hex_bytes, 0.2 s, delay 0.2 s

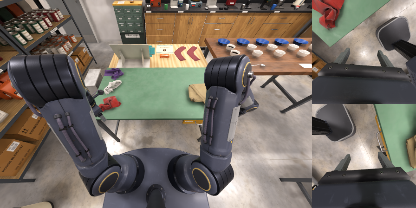R 394 618 284, -13 99 1, 32 4 95, 85. L -362 591 323, 0 100 0, 78 0 -62, 85. Base. Head 0 55. Camera 1592, 0 82 57, 100 0 0

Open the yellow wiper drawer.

82280098A7A89276CD39C800800800800800800398800800800800800
